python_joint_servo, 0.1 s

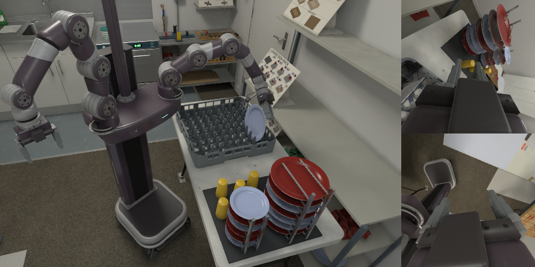R joints 75 -8 13 122 0 52 -75, 127 -445 440, 0 -1 -100, 0 -100 1, 94. L joints 56 57 4 83 -109 -62 88, 485 493 299, 72 -43 -55, -1 -80 60, 32. Torso joints 804. Base. Camera 955 -538 1083, -52 56 -65, 72 70 3
right.servo_j([1.318, -0.134, 0.223, 2.133, -0.003, 0.914, -1.317])
right.gripper.move(0.094)
left.servo_j([0.985, 0.996, 0.070, 1.440, -1.907, -1.083, 1.540])
left.gripper.move(0.032)
torso.move(0.804)
base.move(0.000, 0.000, 0.000)

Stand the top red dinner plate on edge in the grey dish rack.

left.servo_j([0.910, 1.011, 0.086, 1.453, -1.786, -1.106, 1.636])
left.gripper.move(0.036)
